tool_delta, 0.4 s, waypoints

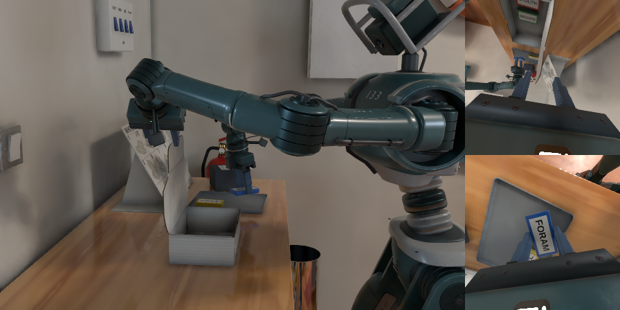R 43 412 1567, 18 98 9, 47 -1 -88, 43. L -149 182 1104, 4 66 75, -100 -2 7, 44. Base. Camera 480, 0 19 98, 100 -1 0

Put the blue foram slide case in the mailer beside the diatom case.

R471538454511501448496 L500500500 B500500500
